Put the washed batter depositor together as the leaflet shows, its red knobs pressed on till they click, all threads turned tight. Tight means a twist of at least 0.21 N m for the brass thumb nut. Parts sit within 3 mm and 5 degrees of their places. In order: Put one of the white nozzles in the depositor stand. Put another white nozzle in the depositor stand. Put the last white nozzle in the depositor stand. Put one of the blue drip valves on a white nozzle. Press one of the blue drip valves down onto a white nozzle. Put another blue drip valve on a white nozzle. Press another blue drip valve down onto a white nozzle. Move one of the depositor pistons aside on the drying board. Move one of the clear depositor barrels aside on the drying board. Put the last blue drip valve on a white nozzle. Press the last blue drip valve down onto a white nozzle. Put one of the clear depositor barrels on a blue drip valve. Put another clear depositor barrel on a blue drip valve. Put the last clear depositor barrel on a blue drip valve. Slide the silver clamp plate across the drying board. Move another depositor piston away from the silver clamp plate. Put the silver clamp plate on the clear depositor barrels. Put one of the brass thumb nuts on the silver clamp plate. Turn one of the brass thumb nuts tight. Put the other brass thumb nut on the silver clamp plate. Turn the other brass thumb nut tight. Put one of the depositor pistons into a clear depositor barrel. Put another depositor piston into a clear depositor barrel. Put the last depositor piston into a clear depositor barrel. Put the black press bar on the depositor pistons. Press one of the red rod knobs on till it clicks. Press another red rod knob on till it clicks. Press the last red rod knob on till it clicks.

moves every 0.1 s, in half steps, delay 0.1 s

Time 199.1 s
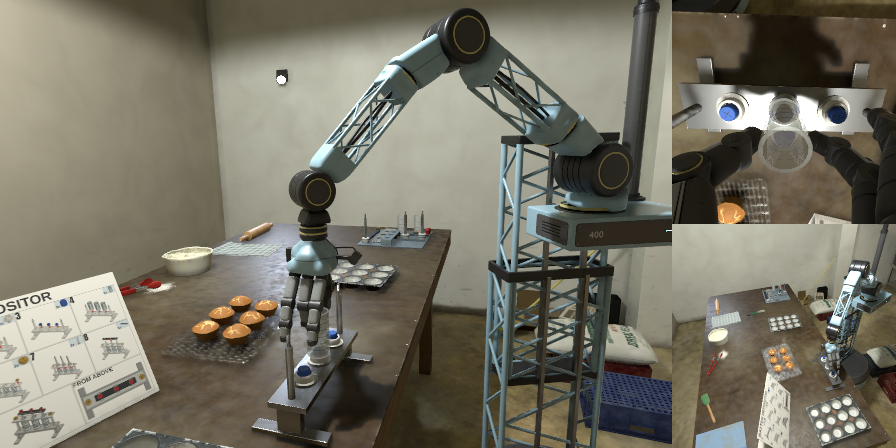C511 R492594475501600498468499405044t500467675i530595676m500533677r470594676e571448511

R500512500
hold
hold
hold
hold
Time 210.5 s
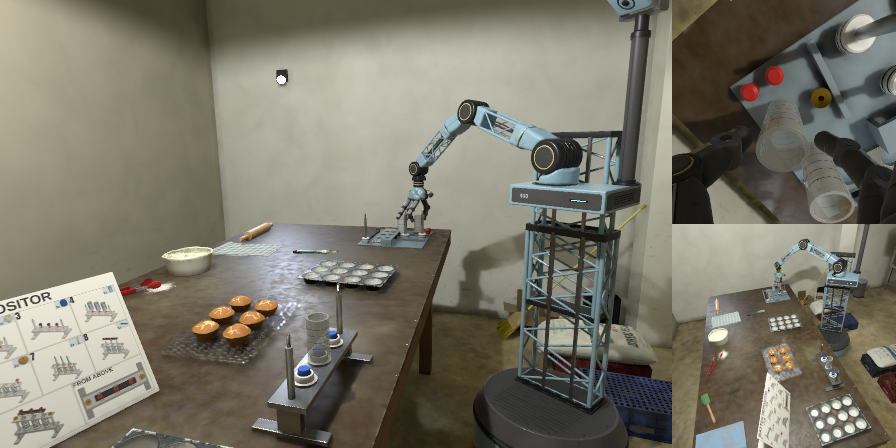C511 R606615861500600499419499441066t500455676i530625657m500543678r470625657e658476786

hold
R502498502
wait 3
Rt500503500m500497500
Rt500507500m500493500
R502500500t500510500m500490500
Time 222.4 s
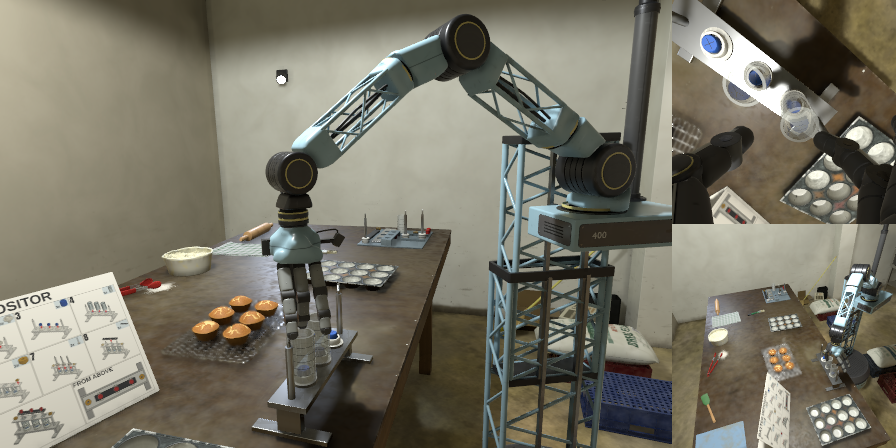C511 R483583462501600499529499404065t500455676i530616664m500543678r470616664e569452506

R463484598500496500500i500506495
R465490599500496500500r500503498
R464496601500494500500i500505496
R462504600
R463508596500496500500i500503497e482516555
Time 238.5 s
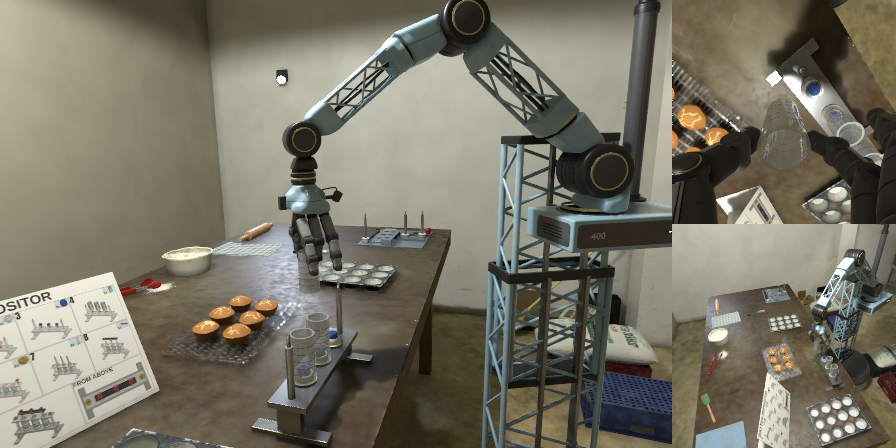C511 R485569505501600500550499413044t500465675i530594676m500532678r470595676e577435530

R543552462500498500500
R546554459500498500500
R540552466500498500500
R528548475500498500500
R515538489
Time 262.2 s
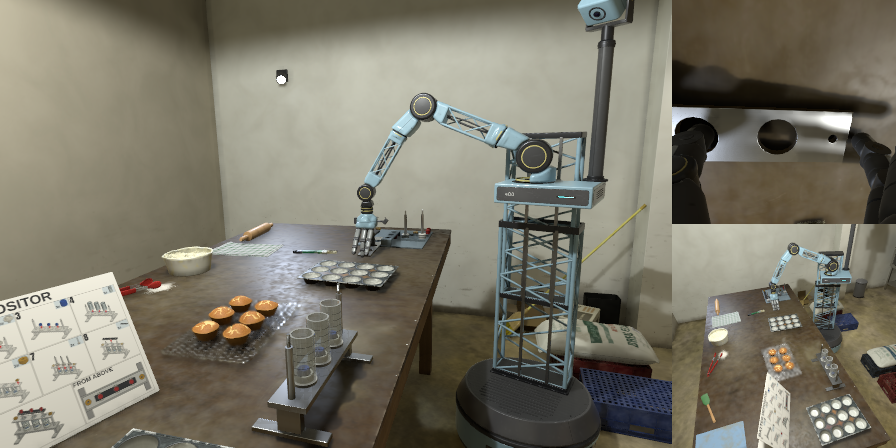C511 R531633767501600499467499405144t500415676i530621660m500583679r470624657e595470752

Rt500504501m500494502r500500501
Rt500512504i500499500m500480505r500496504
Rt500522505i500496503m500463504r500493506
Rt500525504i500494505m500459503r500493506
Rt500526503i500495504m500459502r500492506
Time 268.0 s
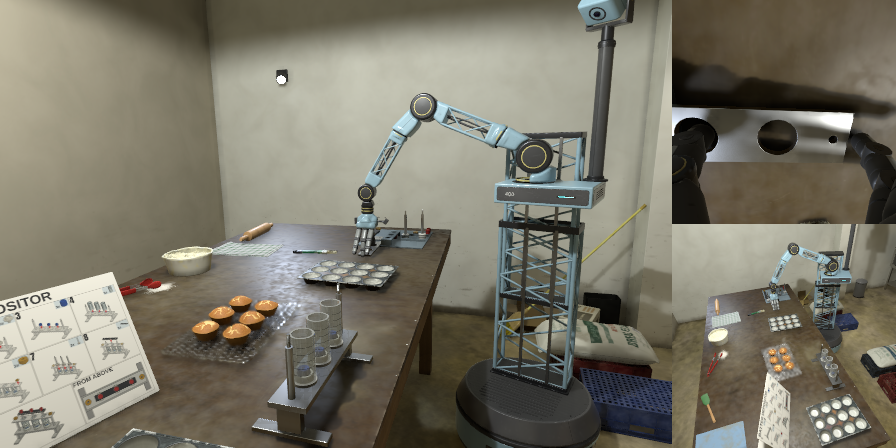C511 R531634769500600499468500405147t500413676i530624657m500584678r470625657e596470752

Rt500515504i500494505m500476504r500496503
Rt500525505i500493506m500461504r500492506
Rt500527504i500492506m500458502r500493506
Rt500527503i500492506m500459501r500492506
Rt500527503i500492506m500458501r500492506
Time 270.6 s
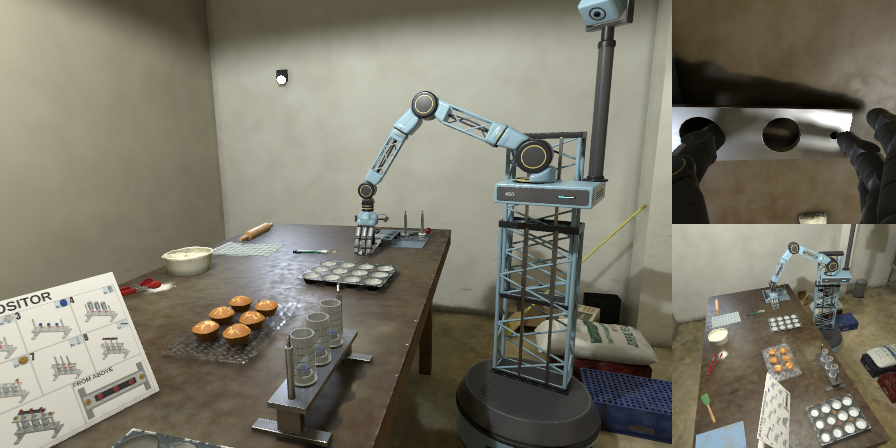C511 R531631769500600498468498405121t500426678i530594676m500570680r470595676e597468753

R500500500498500500500
R500502502496500501500
R502502502493500503500
R502500502495500503500
R502500500498500502500
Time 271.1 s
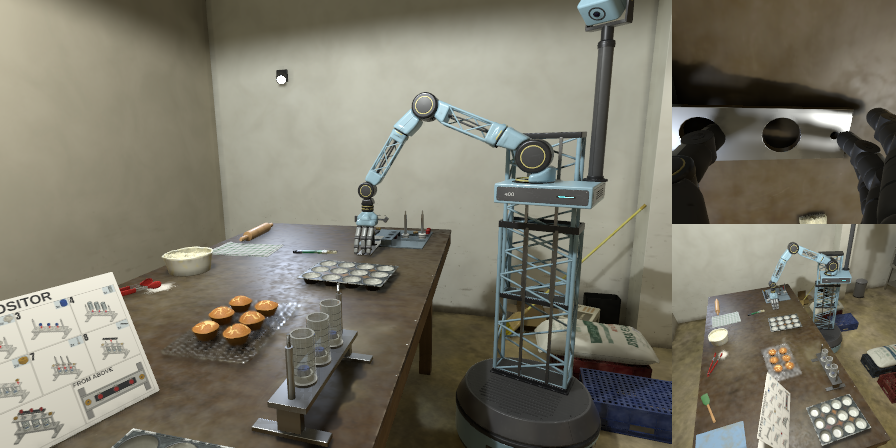C511 R531632769499600494468494405121t500426677i530594676m500570680r470594676e599469757

hold
hold
hold
hold
hold
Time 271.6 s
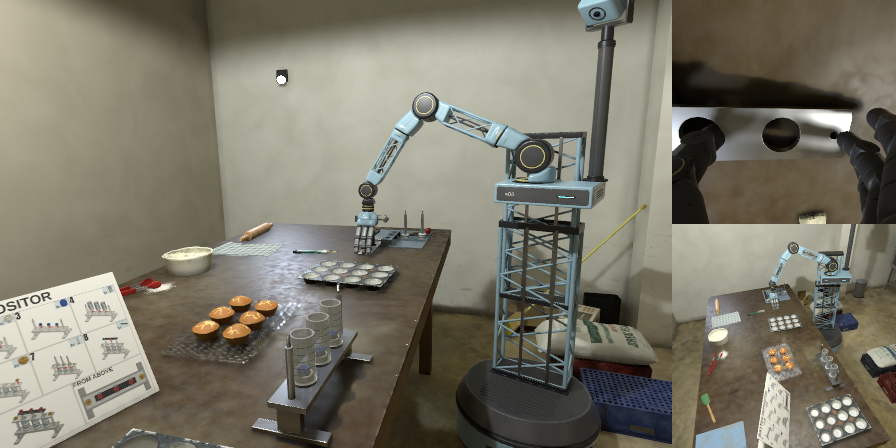C511 R531632769498600494469493405121t500425677i530594676m500570680r470594676e599469759

R502502498
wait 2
Rt500512501m500480501
R502500500t500501500m500501500
Rt500499500
Rm500501500
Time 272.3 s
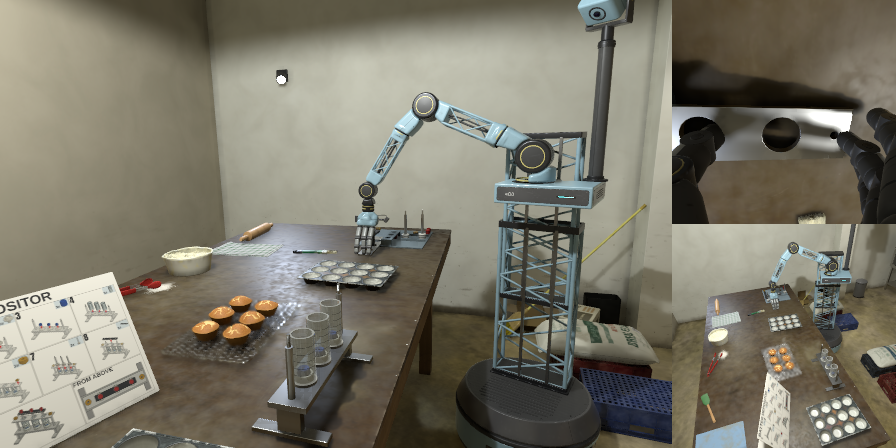C511 R531632769498600494469494405122t500425677i530594676m500570680r470594676e599469758

Rt500498500m500501500
Rt500498500i500502499m500502500r500502499
Rt500493500i500506498m500507500r500506497
Rt500486499i500517491m500512499r500517491
Rt500484498i500518490m500512499r500520488
Rt500491499i500516490m500509499r500519488
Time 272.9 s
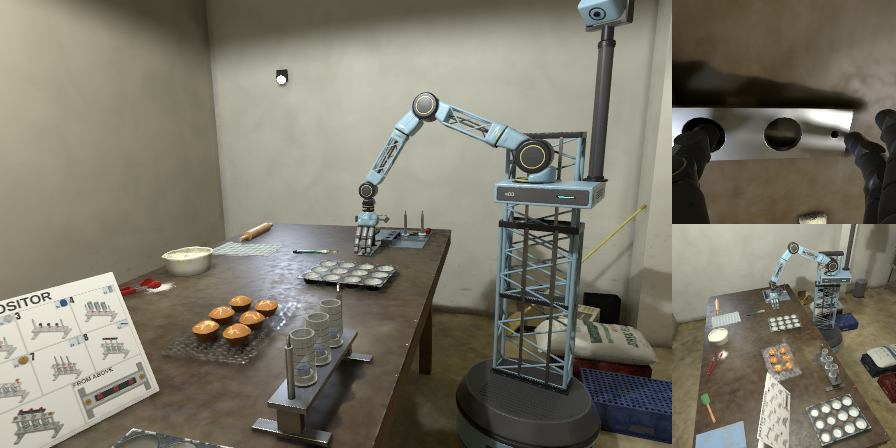C511 R531632769498600494469493405144t500414677i530605671m500580680r470605671e599469759

Rt500498500i500512491m500505499r500513491
Rt500503500i500510492r500509493
Ri500508494r500505496
hold
hold
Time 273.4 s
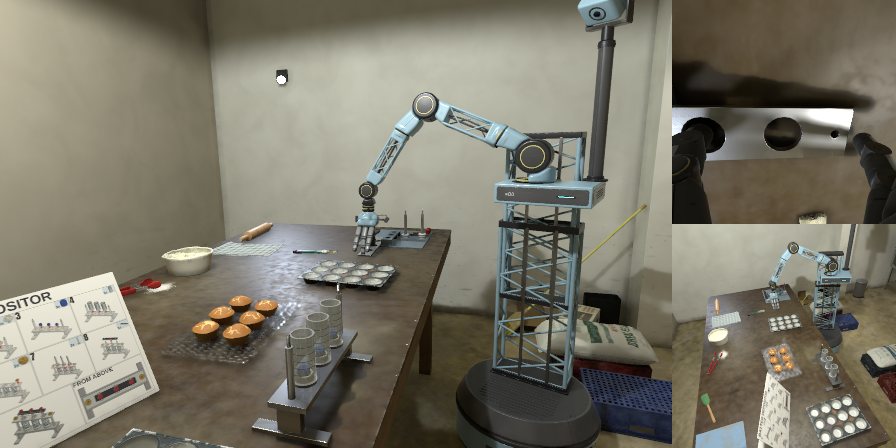C511 R531632769498600493468493405152t500411676i530624657m500587678r470624658e599469759

R500498500
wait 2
R500492500
R500478500
R500464500
R502454498
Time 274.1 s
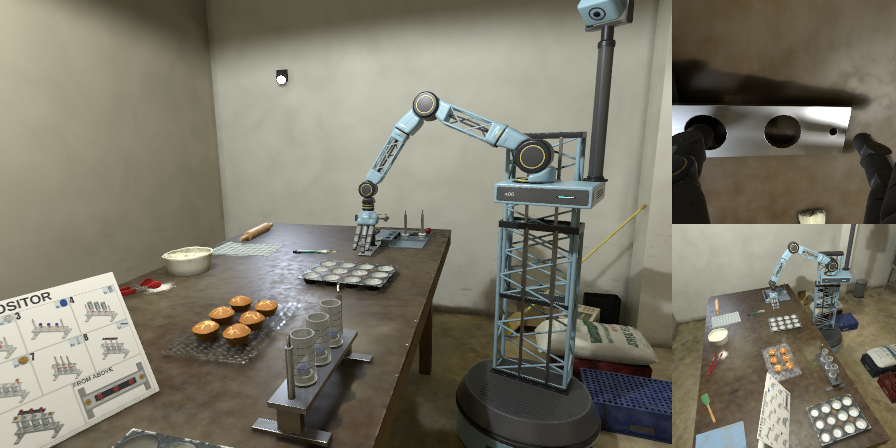C511 R531630769498600493469493405152t500411676i530625657m500587678r470624657e600467758

R502456498
R500462500
R500476500
hold
hold
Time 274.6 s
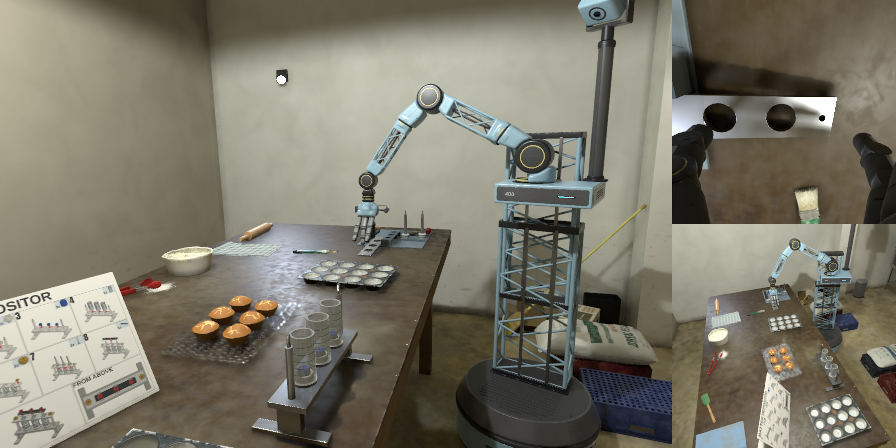C511 R531620769498600494469493405152t500411676i530625657m500587678r470624657e604460757

hold
hold
R502494502500506500500t500504500m500497499
R501490506500514500500t500507500m500494499
R500484510500522500500t500510500m500491500
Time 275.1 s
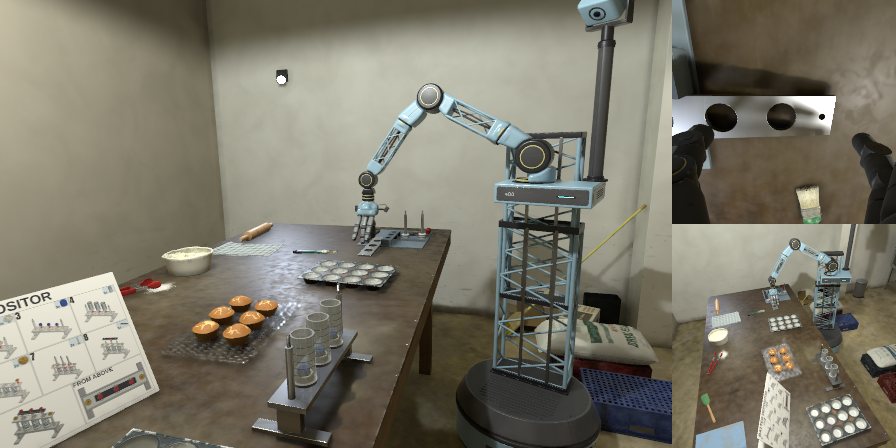C511 R531619769498600494466493406148t500413676i530625657m500585678r470624657e604460757

R499480514500528498500t500511500m500491500
R501476516500532498500t500509500m500490500
R501474516500536500500t500506500m500489500
R500474518502538500500t500505500m500489500
R501474516502538500500t500506500m500489500
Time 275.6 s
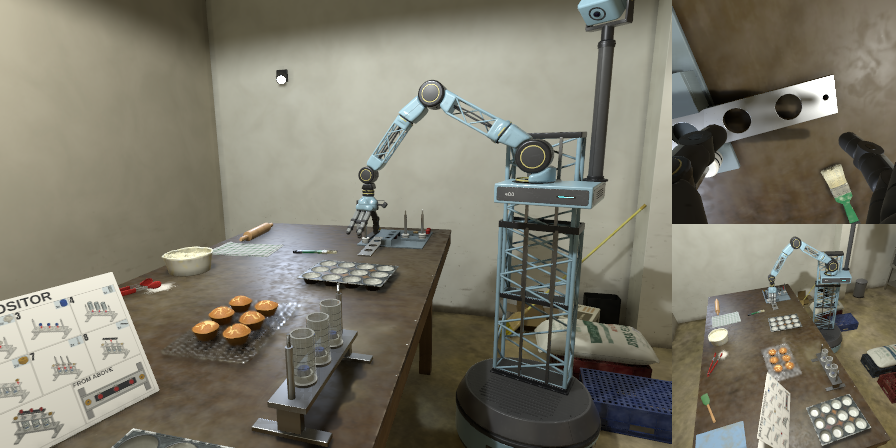C511 R531613774497600495437494422117t500427676i530625657m500567678r470624657e605455753

R499474516500538500500t500507500m500489500
R499474516500538500500t500508499m500489500
R500476518500538498500t500508499m500489500
R500476518500538498500t500508500m500489500
R501476516500538498500t500508500m500489500
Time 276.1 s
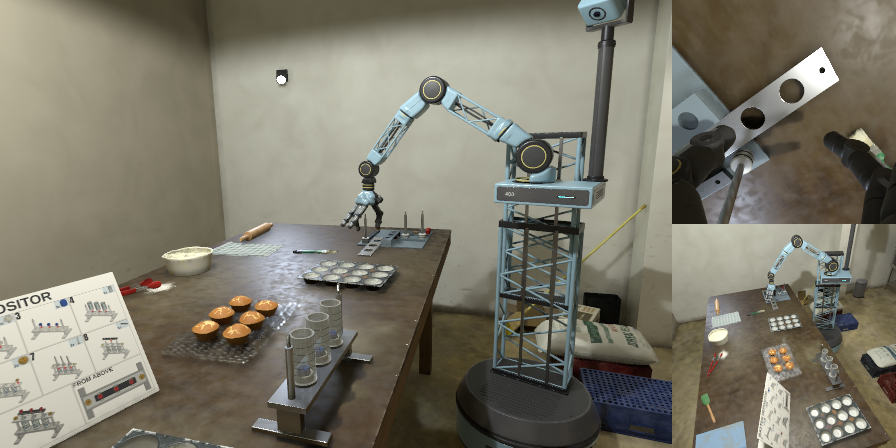C511 R531607778496600497416495446093t500436676i530625657m500552678r470624657e605452749

R500476518500538500500t500509500m500489500
R500478518500536500500t500510500m500488500
R500480518500536498500t500509500m500488500
R499480516500538498500t500509500m500488500
R499480516500538500500t500510500m500489500
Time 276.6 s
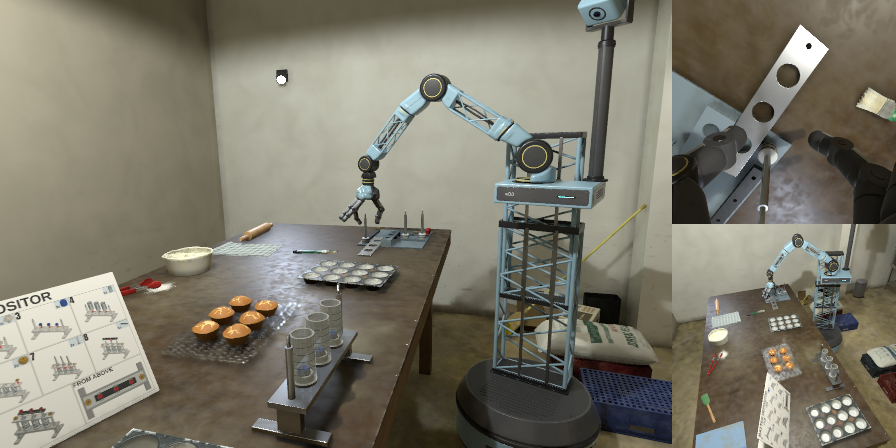C511 R531601783496600498402496479063t500449676i530625657m500535678r470624657e606450745

R500480518502538500500t500511500m500495500
R500482518500538498500t500512500m500496500
R499482516500538498500t500512500
R499484516500538498500t500512500
R500482518500536500500t500502499m500495499
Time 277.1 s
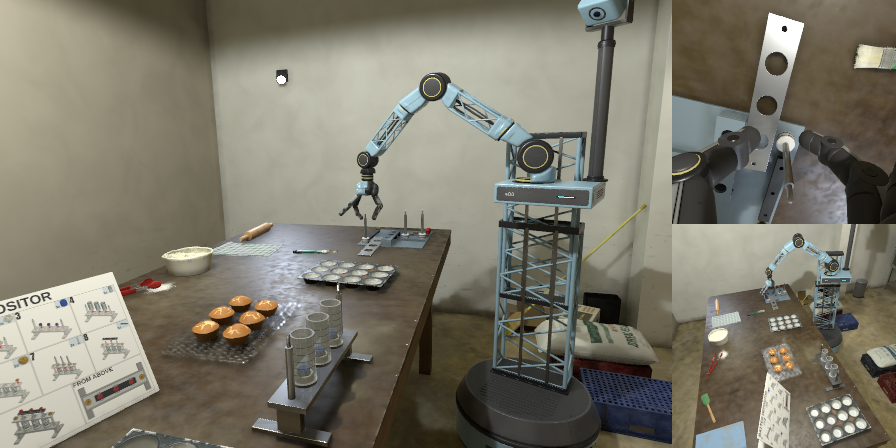C511 R530596788497600500401497515039t500464676i530625657m500526678r470624657e604449741

R500484518500536500500t500508497i500497502m500484495r500497502
R500484518500538500500t500503500i500500499m500501500r500500499
R499486516500538500500t500503501i500501499
R501486516500538498500t500499501m500506502r500503498
R500486518498538498500t500502501m500503501
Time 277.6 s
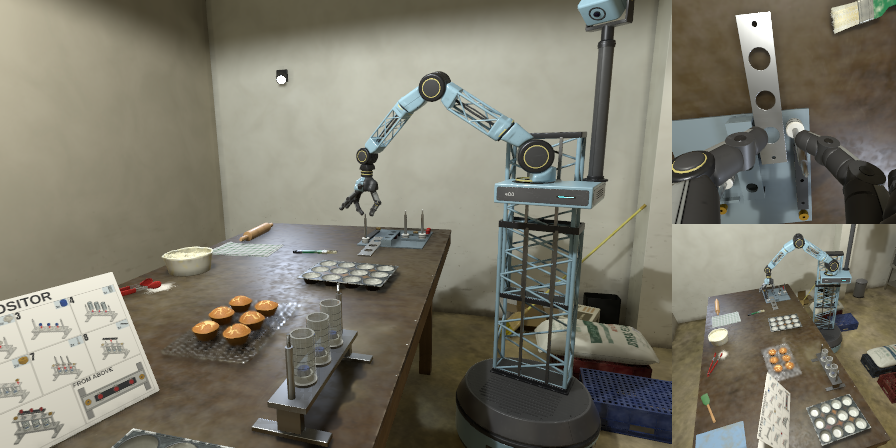C511 R531592793498600501414497551030t500470676i530625657m500524678r470625657e603449737

R498488518498538500500
R500490518500538500500
R500490518500538500500t500501500
R499488516500536500500
R500490518500536500500
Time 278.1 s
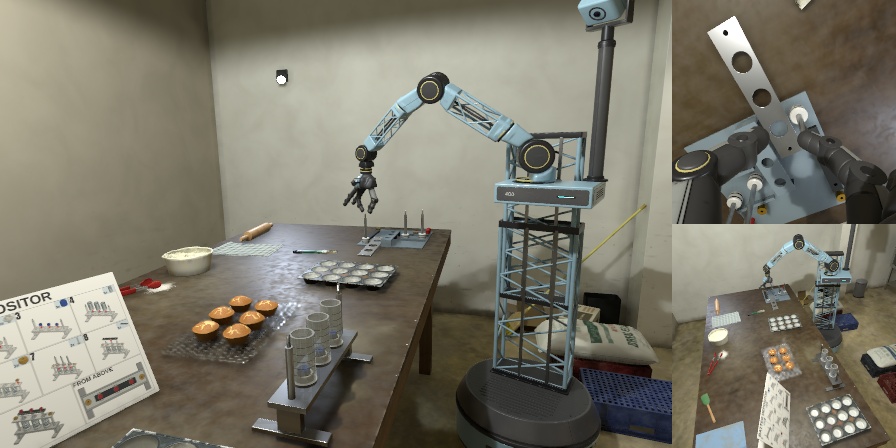C511 R530588798498600501438498578029t500472676i530624657m500525678r470624658e601451735

R501490516498538500500
R500490518498538500500
R498492518500538500500
R500494518500538500500
R501494516500538500500
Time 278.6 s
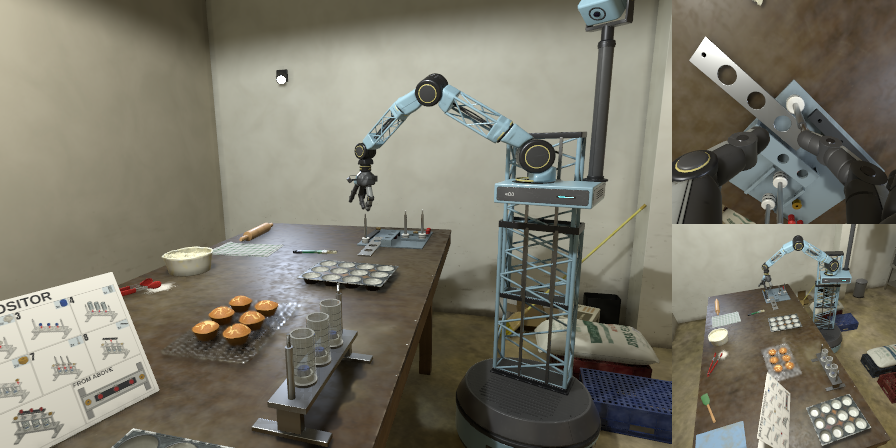C511 R530586803499600501466499594029t500472676i530624657m500525678r470624658e599453734

R500494518498538500500
R500494518498536500500
R500494518500536500500
R499494516500536500500
R499500512500530500500
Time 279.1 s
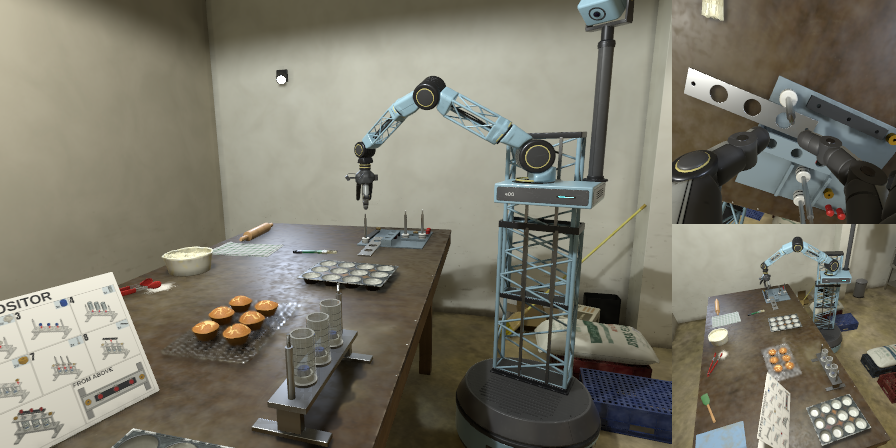C511 R530585808500600500500500600029t500472676i530624657m500525678r470624658e597456734

R499510512500522500500
R500520508500514500500
R502524502
R500518500
hold
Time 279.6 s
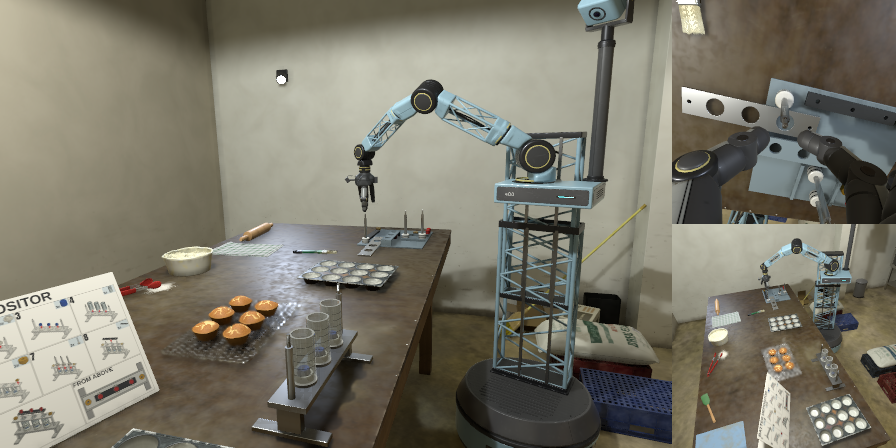C511 R530589810500600500515500599029t500472676i530624657m500525678r470624658e595459734

hold
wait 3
R500498498
hold
hold
hold
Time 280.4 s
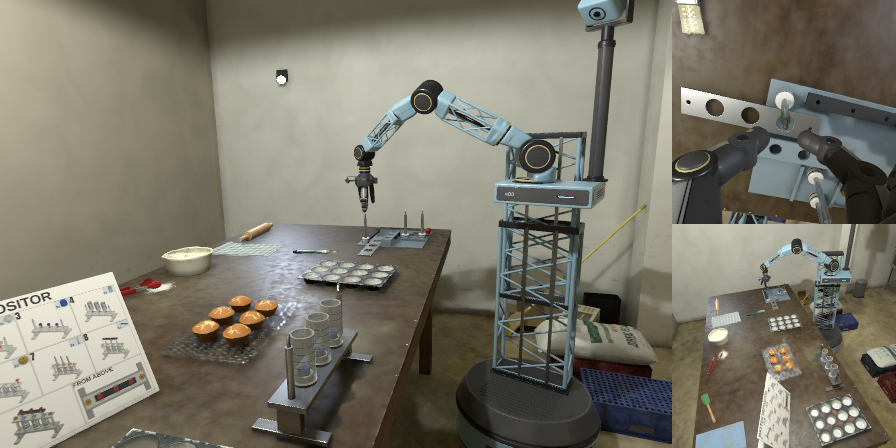C511 R530589809500600500515500599029t500472676i530624657m500525678r470624658e595460734

R502520500
R502542502
R502558502
R500558502
R502552500500502500500
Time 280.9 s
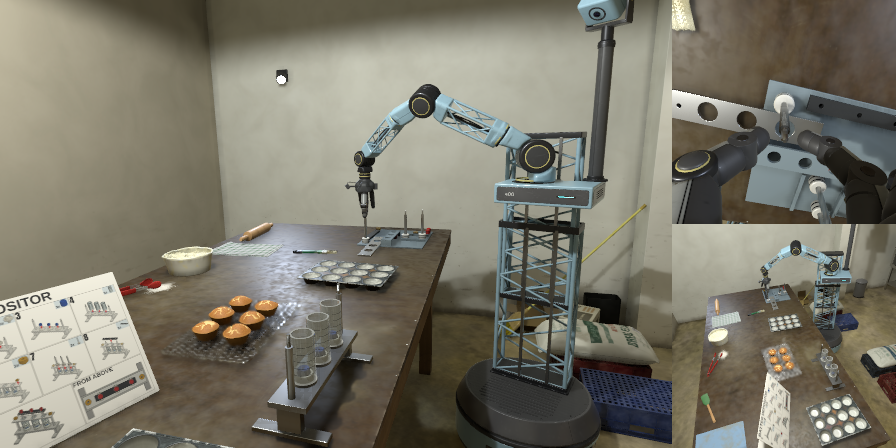C511 R530598810500600500515500599029t500472676i530624657m500525678r470624658e593464736

R502540500
R500522500
R500506500
hold
hold
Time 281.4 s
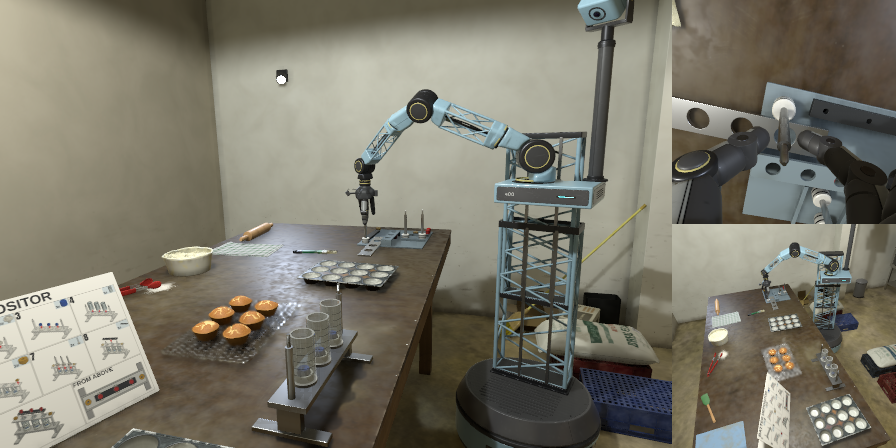C511 R530605810500600500516500599029t500472676i530624657m500525678r470624658e590469737

Rt500502500m500499500
Rt500506500m500495500
hold
Rt500505500m500495500
Rt500506500m500495500
Rt500505500m500495500
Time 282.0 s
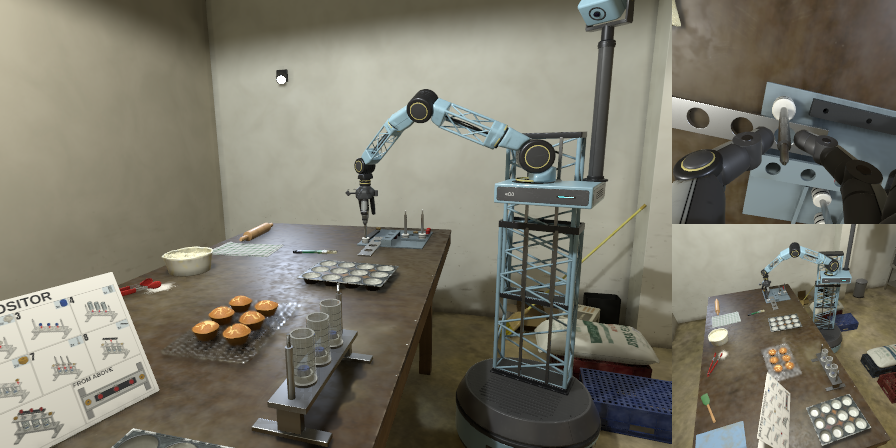C511 R530605810500600500516500599019t500478676i530624657m500520678r470624658e591469737

Rt500505500m500495500
Rt500505500m500495500
Rt500504498m500494497
Rt500511495i500495504m500482492r500497502
Rt500518491i500493506m500472485r500493506
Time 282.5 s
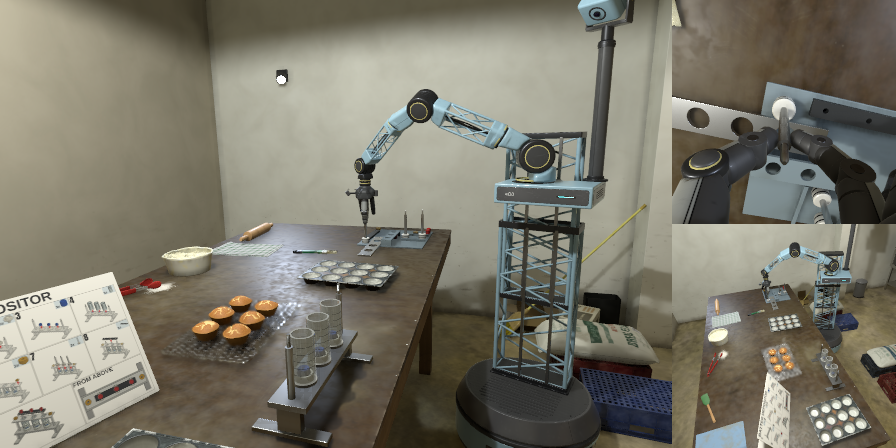C511 R530605810500600500516500599010t500483676i530624657m500516678r470624658e591469737

Rt500520490i500492506m500470484r500491507
R500494500t500520491i500492506r500493505
R502480500i500492506m500470485r500495504
R507462497i500492505r500498501
R522446492i500492505
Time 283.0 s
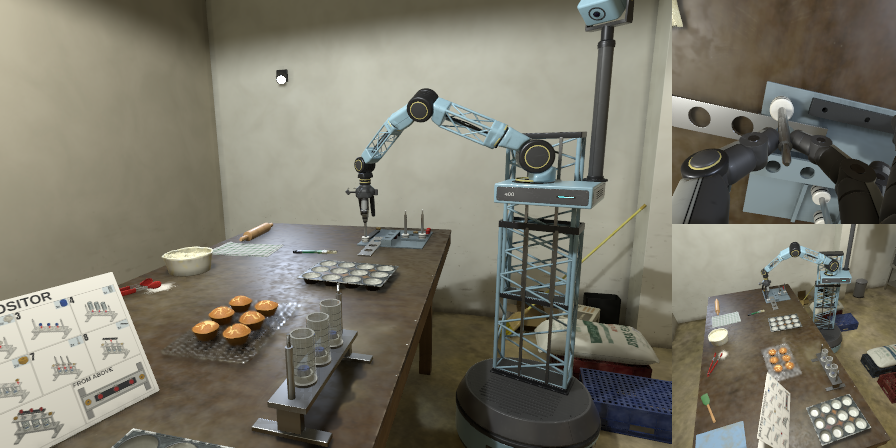C511 R530602810500600500516500599007t500484675i530611668m500515677r470608670e592466737

R541440488500502500500i500492505r500499500
R565442481502504498500i500492505r500495503
R587452476502504498500i500492505r500494504
R600464470502504498500i500493503r500494503
R604476471502504498500
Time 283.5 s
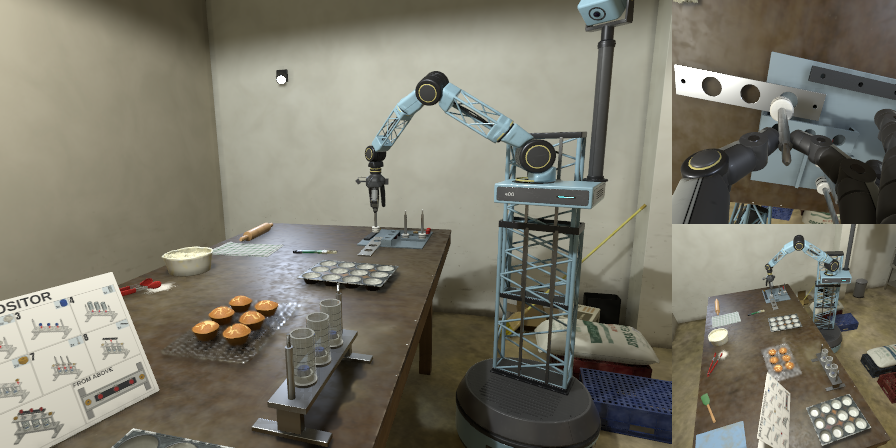C511 R546589805500600502518499598007t500484675i530600674m500515677r470604673e599451731

R605488469502506498500
R602500471i500498501r500496502
R596512471501504496500
R585522477503504497500
R561526482502504498500
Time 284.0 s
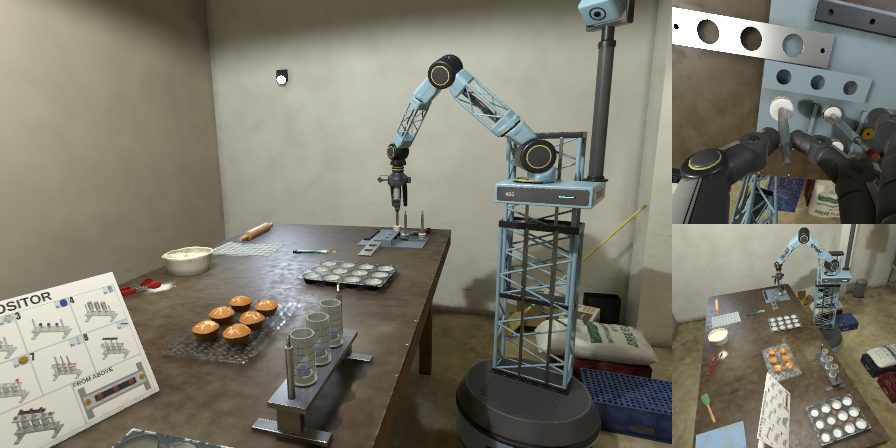C511 R573589798500600504522496597007t500484675i530595676m500515677r470598675e611436726

R539526488
R524526495
R513526497
R507526497
R505526497
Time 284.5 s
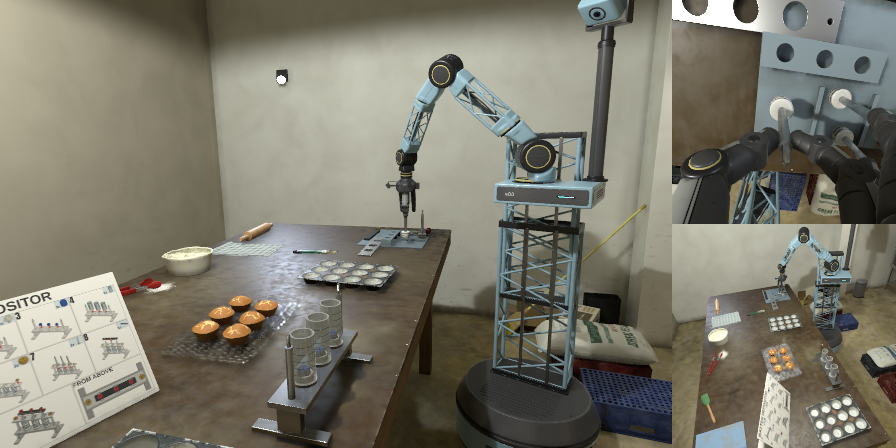C511 R581596795501600504523496597007t500484675i530595676m500515677r470597676e613435728

R502528500
R500530500
R500530500
R500526500
R502514500
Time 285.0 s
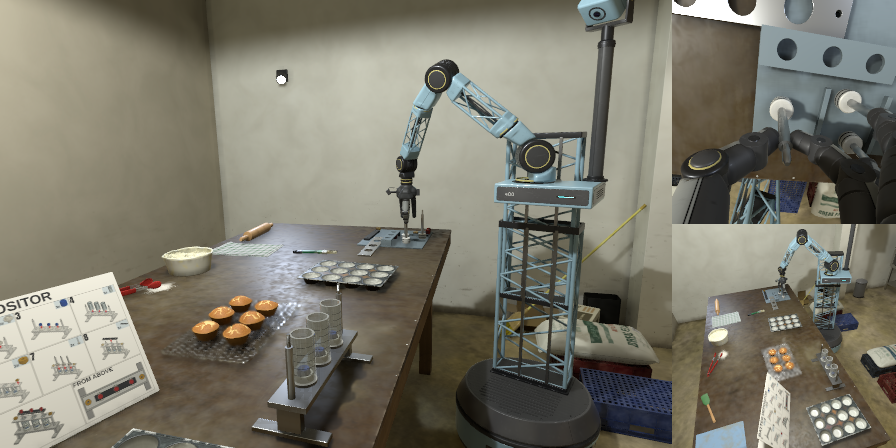C511 R581604795501600504523496597007t500484675i530595676m500515677r470597676e609439731

hold
R500500498
hold
hold
R500498500
Rt500510496m500484493
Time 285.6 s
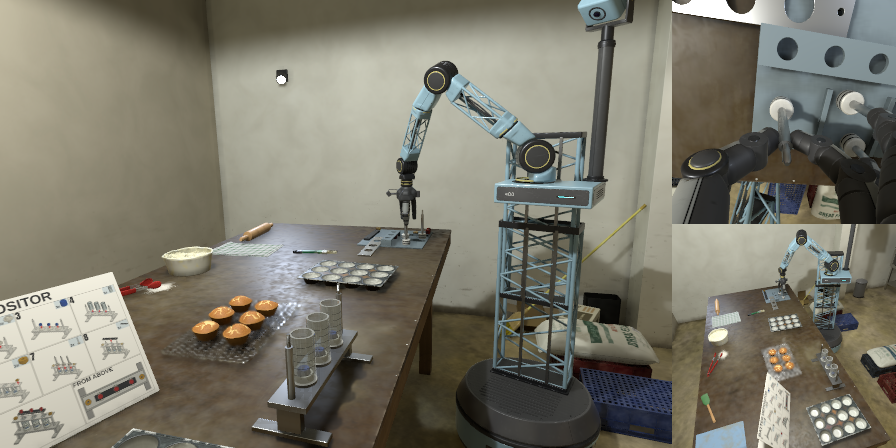C511 R581605795501600504523496597007t500484675i530595676m500515677r470597676e608441732

Rt500499500m500499500
R500500500m500501500
hold
Rt500500499m500500499
Rt500499500m500500499
Rt500495500i500502499m500504500r500502499
Rt500490500i500515492m500509500r500514492
Ri500517491r500520488
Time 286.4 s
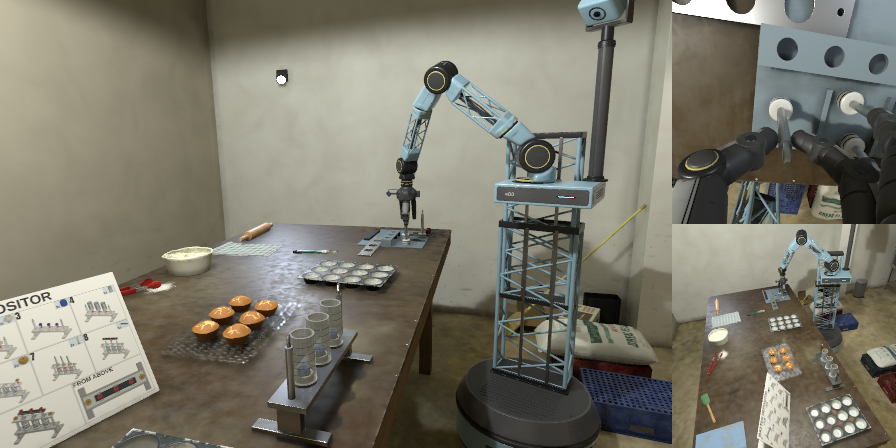C511 R581605795501600504523496597014t500481675i530595676m500518677r470597676e608440732

Rt500494500i500516490m500505500r500520487
Ri500516489r500512491
Ri500513490r500506495
Rr500505496
Ri500503497r500505496
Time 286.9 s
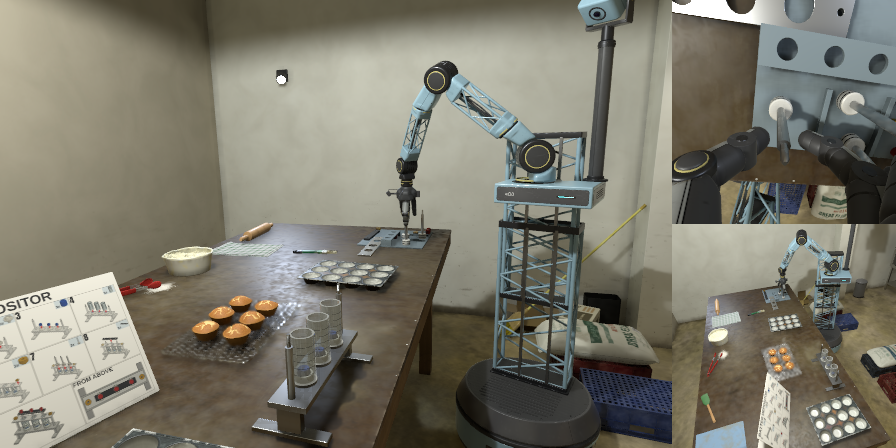C511 R581605795501600504523496597030t500472675i530621660m500526678r470620662e608440732

Ri500504496
Rr500502498
Ri500505496r500502498
R500492500t500495500m500504500
R500478500t500492500i500503497m500508500r500503497
R500468500t500489500m500511500
